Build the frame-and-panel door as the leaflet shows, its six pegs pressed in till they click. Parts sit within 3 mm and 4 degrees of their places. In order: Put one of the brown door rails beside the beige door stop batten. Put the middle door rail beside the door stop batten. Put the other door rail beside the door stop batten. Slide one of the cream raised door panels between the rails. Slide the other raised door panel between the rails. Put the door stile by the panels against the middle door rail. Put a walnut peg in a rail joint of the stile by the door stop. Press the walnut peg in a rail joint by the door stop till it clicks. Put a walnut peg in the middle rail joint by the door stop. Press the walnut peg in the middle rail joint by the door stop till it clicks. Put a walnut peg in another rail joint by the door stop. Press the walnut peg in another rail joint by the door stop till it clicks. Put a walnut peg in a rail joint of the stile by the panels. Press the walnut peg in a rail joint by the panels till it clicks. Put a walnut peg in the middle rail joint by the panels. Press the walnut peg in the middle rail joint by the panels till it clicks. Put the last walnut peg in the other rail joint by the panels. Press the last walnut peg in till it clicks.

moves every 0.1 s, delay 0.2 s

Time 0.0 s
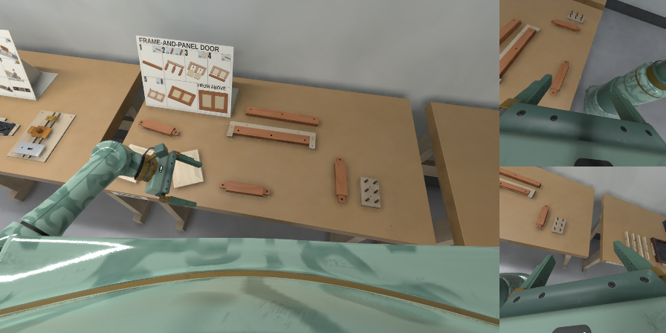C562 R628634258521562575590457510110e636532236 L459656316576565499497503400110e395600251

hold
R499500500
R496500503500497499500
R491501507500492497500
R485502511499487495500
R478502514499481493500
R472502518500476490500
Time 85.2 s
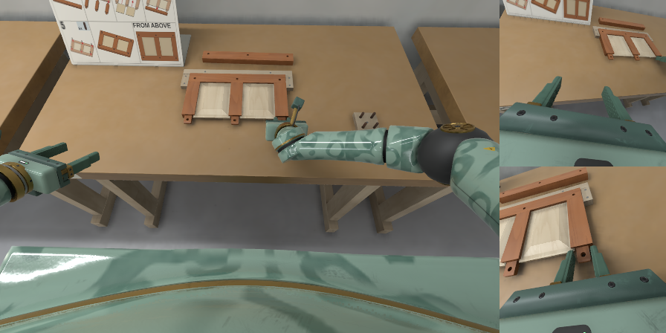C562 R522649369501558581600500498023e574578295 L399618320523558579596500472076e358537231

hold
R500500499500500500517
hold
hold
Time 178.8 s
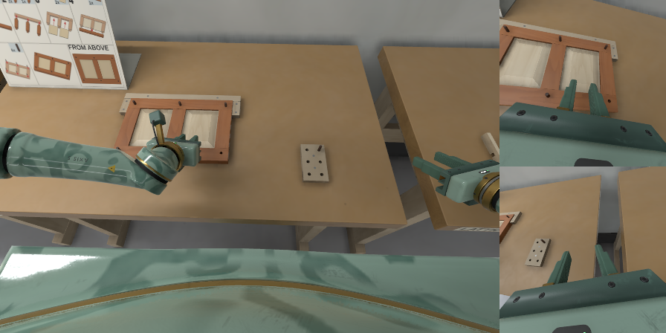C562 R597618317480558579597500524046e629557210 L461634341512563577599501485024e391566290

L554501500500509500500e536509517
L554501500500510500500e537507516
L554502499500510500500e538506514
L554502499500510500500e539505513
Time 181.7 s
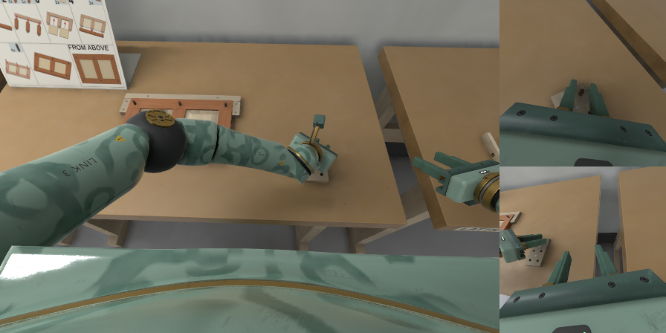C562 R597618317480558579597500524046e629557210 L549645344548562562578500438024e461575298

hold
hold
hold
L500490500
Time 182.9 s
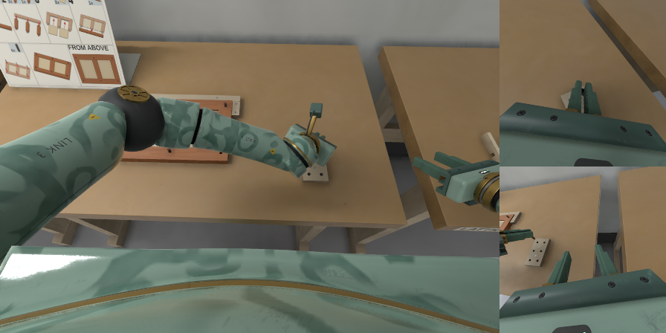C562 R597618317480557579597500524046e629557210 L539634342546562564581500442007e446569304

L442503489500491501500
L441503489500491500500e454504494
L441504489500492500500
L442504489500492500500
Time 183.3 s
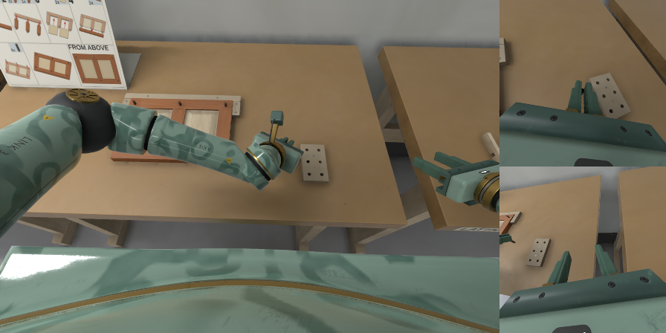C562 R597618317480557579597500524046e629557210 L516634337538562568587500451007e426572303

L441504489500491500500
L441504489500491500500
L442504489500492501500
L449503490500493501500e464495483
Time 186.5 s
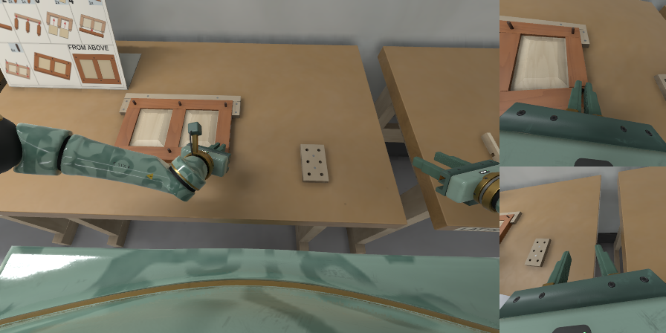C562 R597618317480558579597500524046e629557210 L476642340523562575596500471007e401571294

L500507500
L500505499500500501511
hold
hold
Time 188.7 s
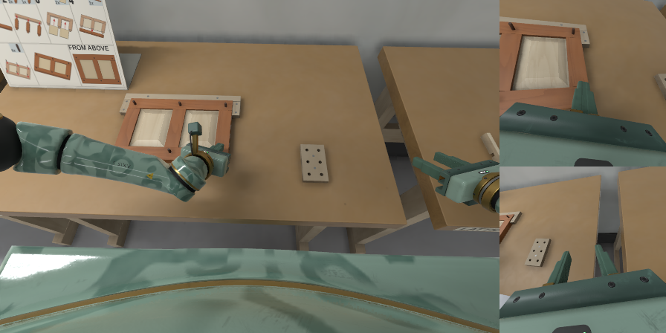C562 R597618317480557579597500524046e629557210 L476643340523562575596500471000e401571295

L498515497
L497516497
L497516497
L497510498
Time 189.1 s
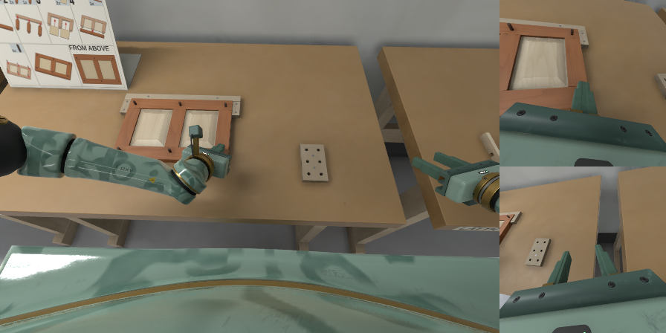C562 R597618317480557579597500524046e629557211 L476643340523559577596501470000e402573295

L497501500
L498496502
L500495502
hold
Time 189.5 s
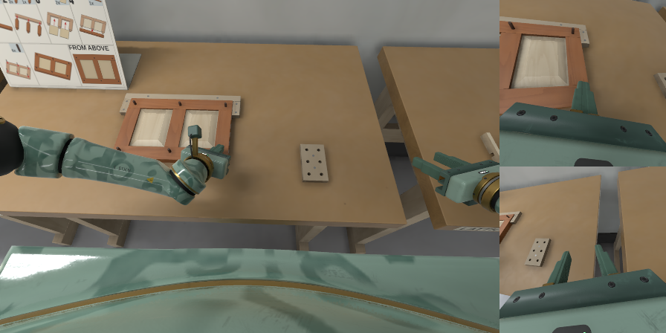C562 R597618317480558579597500524046e629557210 L475642339523561576596500471000e401572294

hold
hold
L502486497
L506472493
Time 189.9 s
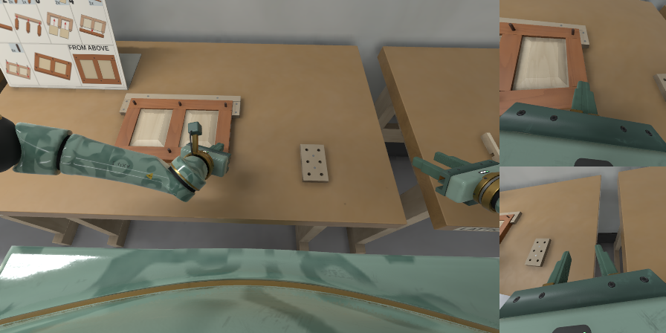C562 R597618317480557579597500524046e629557210 L476642339523562575596501471000e401571295

L512467485e500493504
L518472477500500500540e506500504
L523475471500500500540e513508503
L525477468500500500540e517514502
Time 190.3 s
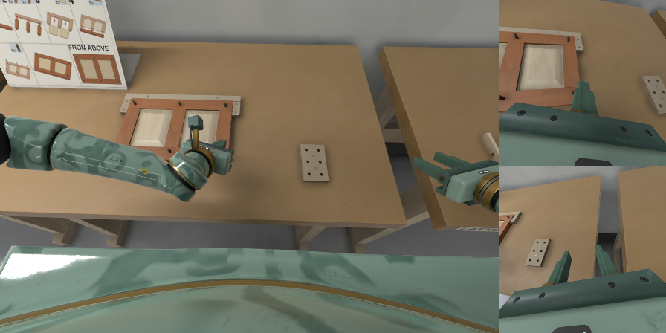C562 R597618317480557579597500524046e629557210 L480630334523562575596500471003e401569296

L526479467501500500536e521518500
L525480468e524520498
L518485477
L508494490
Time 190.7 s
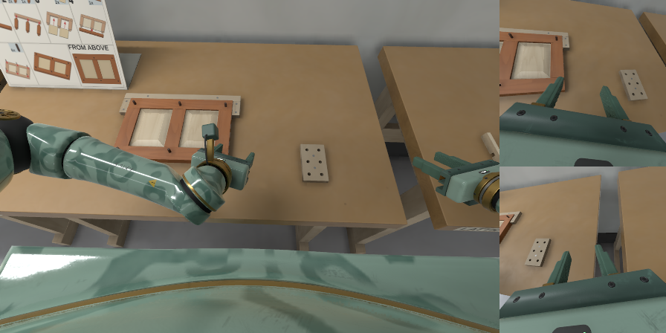C562 R597618317480557579597500524046e629557210 L491621320523562575596501470070e409576296

hold
hold
hold
hold
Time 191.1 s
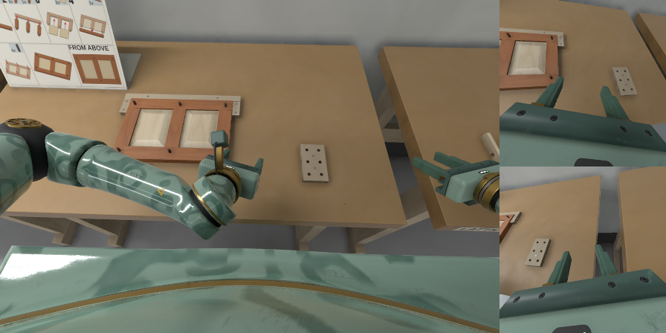C562 R597618317480558579597500524046e629557210 L493620318523562575596501471070e411578295

hold
hold
hold
hold
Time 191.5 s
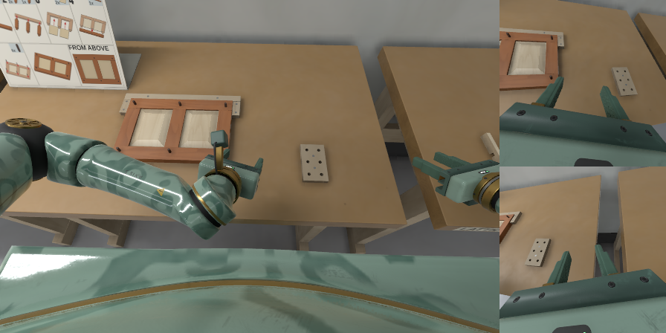C562 R597618317480557579597500524046e629557210 L493620318523562575596501471070e411578295

hold
hold
hold
hold
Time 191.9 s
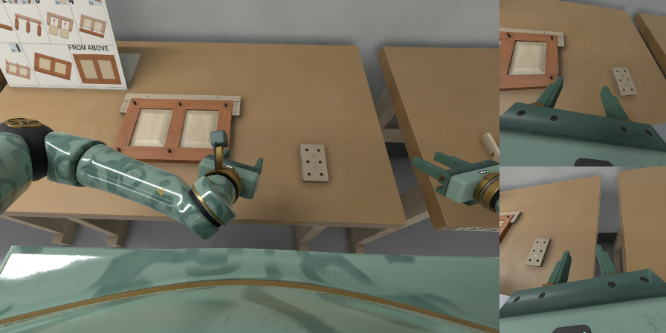C562 R597618317480557579597500524046e629557210 L493620318523562575596501471070e411578295

done
